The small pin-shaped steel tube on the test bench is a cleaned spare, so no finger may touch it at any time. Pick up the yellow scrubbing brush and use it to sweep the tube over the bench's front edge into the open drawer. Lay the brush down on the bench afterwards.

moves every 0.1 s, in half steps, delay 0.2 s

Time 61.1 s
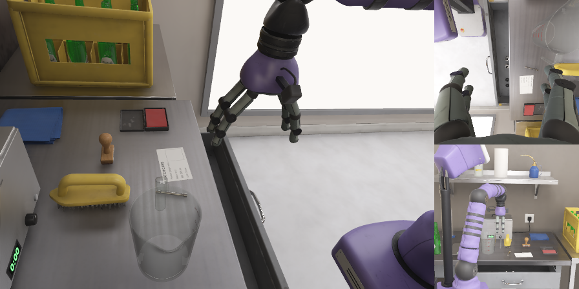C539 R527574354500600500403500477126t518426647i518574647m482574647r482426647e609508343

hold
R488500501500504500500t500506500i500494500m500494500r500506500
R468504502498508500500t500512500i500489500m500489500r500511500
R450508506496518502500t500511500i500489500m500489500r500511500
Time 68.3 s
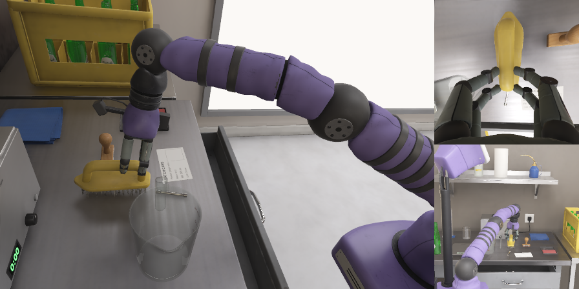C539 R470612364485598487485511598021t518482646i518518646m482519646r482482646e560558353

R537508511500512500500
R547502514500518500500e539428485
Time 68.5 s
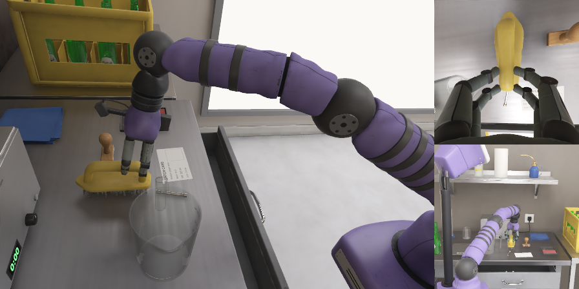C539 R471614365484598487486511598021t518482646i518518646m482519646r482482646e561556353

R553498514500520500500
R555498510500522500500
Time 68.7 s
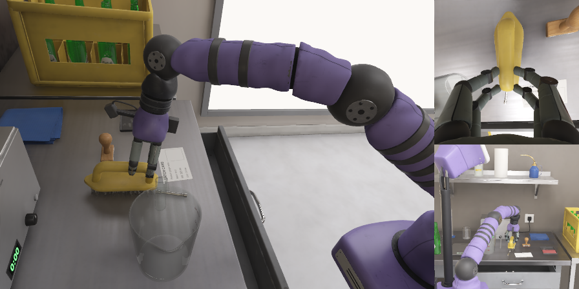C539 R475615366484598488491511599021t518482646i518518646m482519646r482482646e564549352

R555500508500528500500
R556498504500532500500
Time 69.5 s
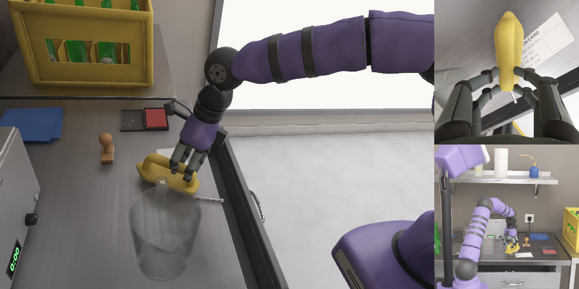C539 R500615367479598496537511592021t518482646i518518646m482519646r482482646e584524343

R550498478500524500500
R550498478500520500500
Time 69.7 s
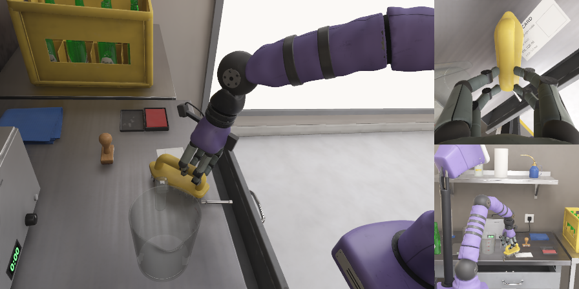C539 R506615366480598498548511587021t518482646i518518646m482519646r482482646e588520340

R548500474500516500500
R544500471502510500500
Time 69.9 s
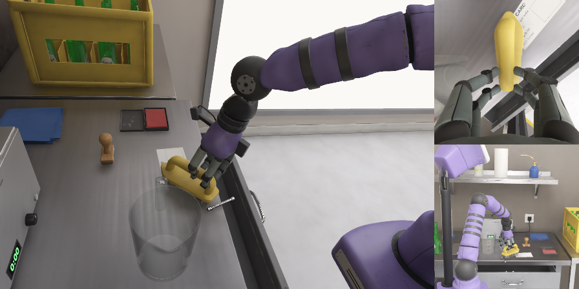C539 R511615363479598500555512583021t518482646i518518646m482519646r482482646e593517338

R538498471
R528498478500500498500
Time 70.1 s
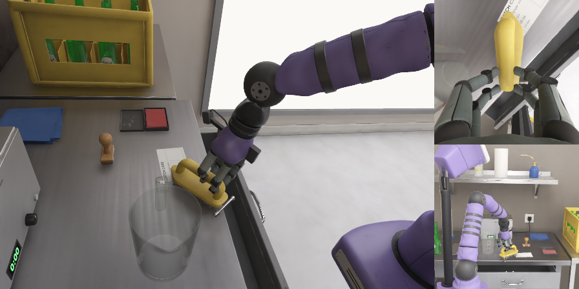C539 R516615360479598501560512579021t518482646i518518646m482519646r482482646e597514336

R515498489
hold
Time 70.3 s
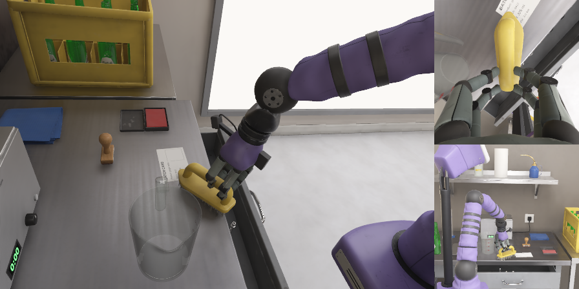C539 R520615357479598502560511579021t518482646i518518646m482519646r482482646e601512334

hold
R500500500
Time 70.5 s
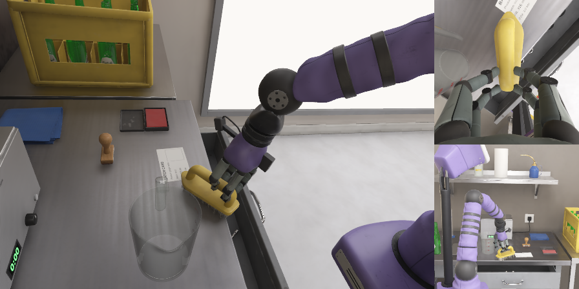C539 R522615356480598502560511579021t518482646i518518646m482519646r482482646e603511334

hold
hold
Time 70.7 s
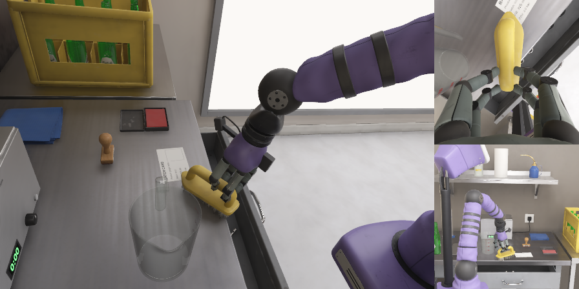C539 R521615356480598502560511579021t518482646i518518646m482519646r482482646e603511334

R486488501500490500500
R468480506500480500500
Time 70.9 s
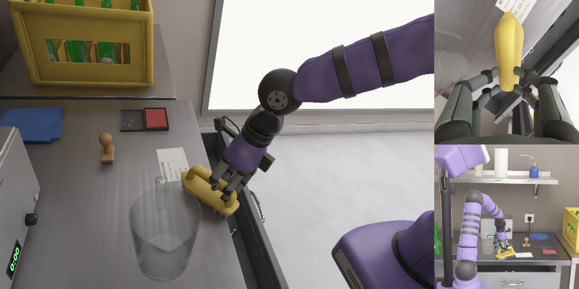C539 R521615356480598502560511579021t518482646i518518646m482519646r482482646e603511334

R451486512500466500500
R441496512500454502500
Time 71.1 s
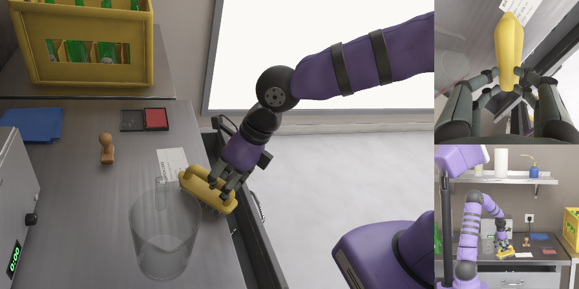C539 R519613357480598501556511582021t518482646i518518646m482519646r482482646e602512334

R441504512500454502500
R449508512500460502500
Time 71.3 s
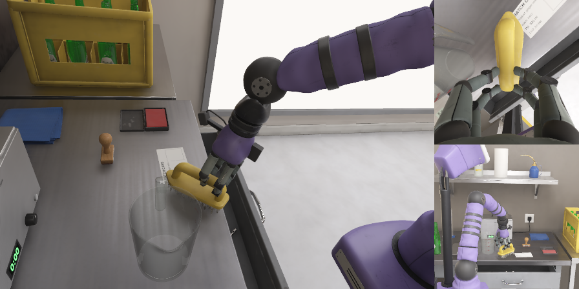C539 R513612358480598498543511590021t518482646i518518646m482519646r482482646e598513336

R468512506500474502500
R486514503500490500500
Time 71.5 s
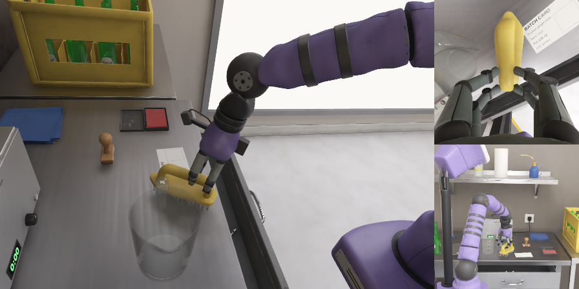C539 R508613359481598495531511594021t518482646i518518646m482519646r482482646e593517339

R498508500
R500502500
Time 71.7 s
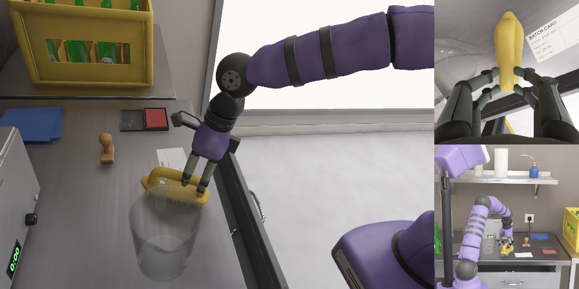C539 R504615360481598493520511597021t518482646i518518646m482519646r482482646e589519341

R502500500500500502500
hold
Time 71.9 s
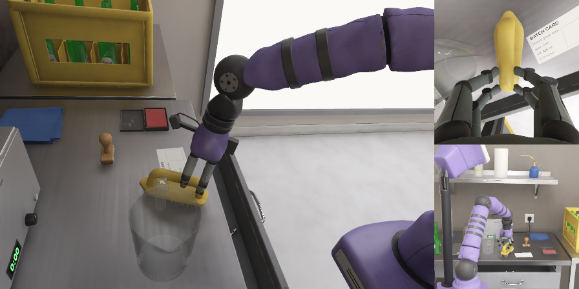C539 R504616360481598493519511598021t518482646i518518646m482519646r482482646e588520342

hold
R500500500t500510497i500485494m500486495r500514495
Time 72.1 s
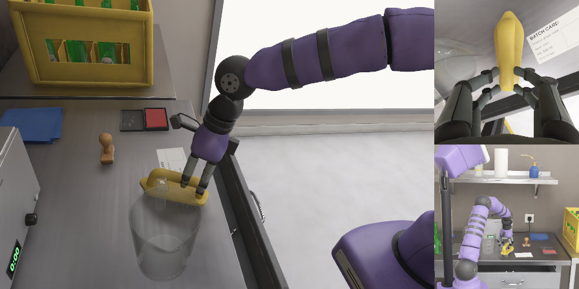C539 R504616360481598493519511598021t518482646i518518646m482519646r482482646e588520342

Rt500503499i500495499m500495499r500505499
Rt500499500i500501500m500501500r500499500
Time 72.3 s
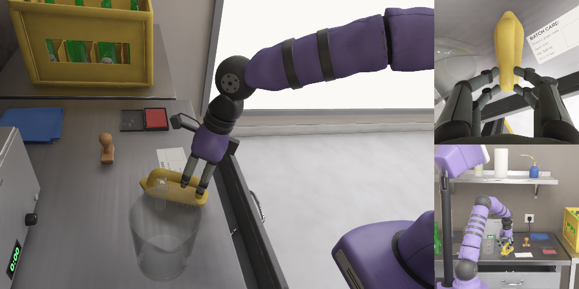C539 R504616360481598493519511598021t518482646i518518646m482519646r482482646e588520342

Rt500499500i500501500m500501500r500499500
R500498500t500499500i500502500m500502500r500499500
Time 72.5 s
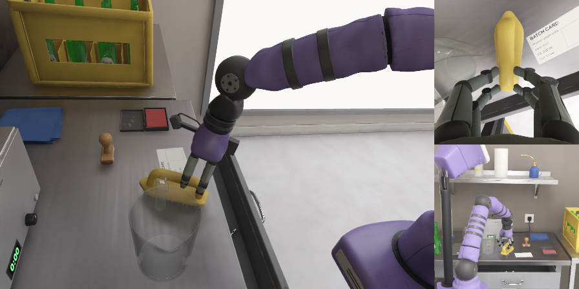C539 R504616360481598493519511598022t519481646i518519646m482519646r482481646e588520342

R502494500t500498500i500502500m500502500r500498500
R506476502t500494500i500506500m500505500r500494500
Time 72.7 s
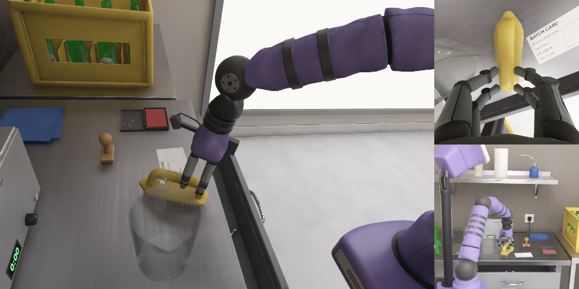C539 R504616360481598493519511598025t519480646i518520647m482520646r482480646e588520342

R510454503t500489500i500511500m500511500r500489500
R516432503t500485500i500515500m500515500r500485500
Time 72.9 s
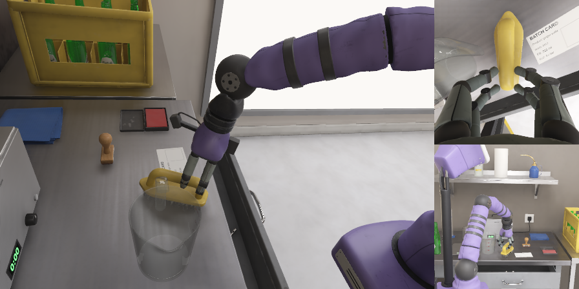C539 R504615360481598493519511598027t519478646i518522647m482522646r482479646e589520342

R520418500r500488500
R524412498
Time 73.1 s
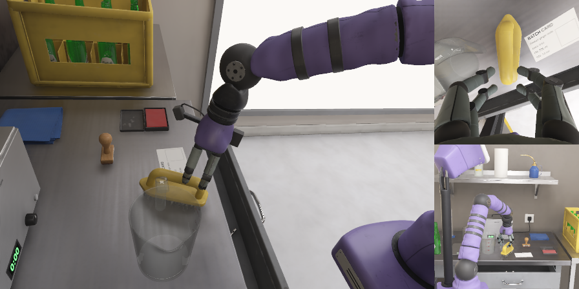C539 R505609360481598493519511598042t519471647i518528647m482528647r482472647e591518341

R524418498
R518436499
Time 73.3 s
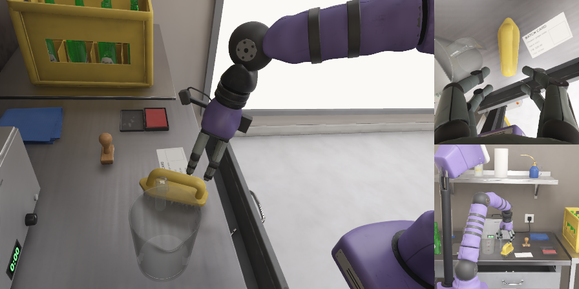C539 R508599360480598493519511597057t519463646i518536647m482536647r482464647e595515341

R512458499
R506480498
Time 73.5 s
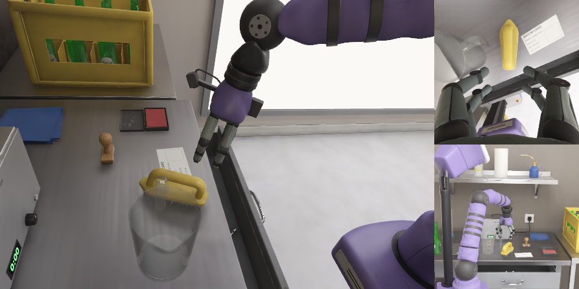C539 R510590360480598493519511598059t519462646i518537647m482537646r482463647e600513341

hold
R500500500
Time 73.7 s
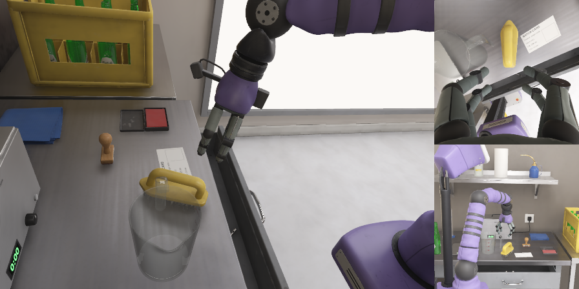C539 R511587360480598493519511597059t519462646i518537647m482537646r482463647e602512341

hold
hold
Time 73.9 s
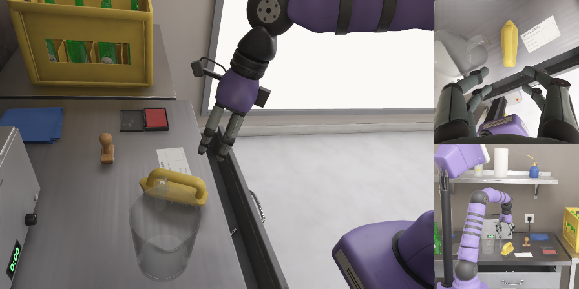C539 R512586360481598493519511598059t519462646i518537647m482537646r482463647e602511341

hold
hold
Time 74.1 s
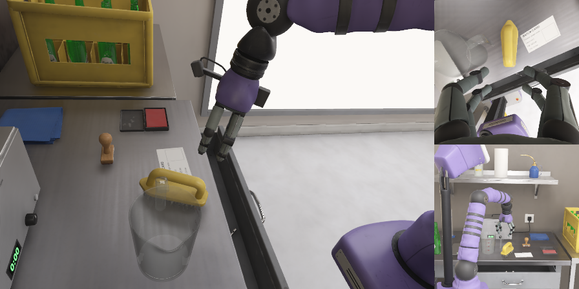C539 R512586360481598493519511598059t519462646i518537647m482537646r482463647e602511341

hold
hold
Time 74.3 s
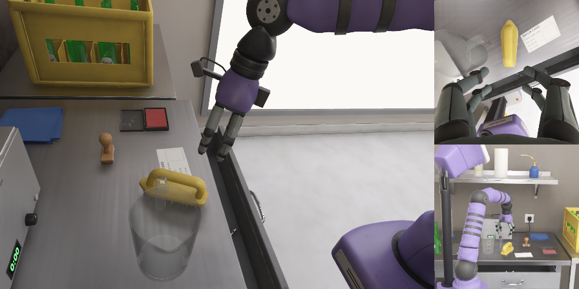C539 R512586360481598493519511598059t519462646i518537647m482537646r482463647e602511341

hold
hold
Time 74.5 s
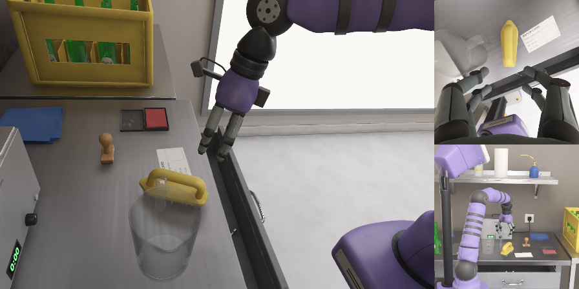C539 R512586360481598493519511598059t519462646i518537647m482537646r482463647e602512341

hold
hold
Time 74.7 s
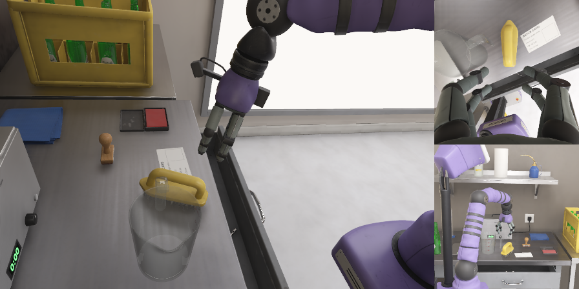C539 R512586360481598493519511598059t519462646i518537647m482537646r482463647e602512341

hold
hold
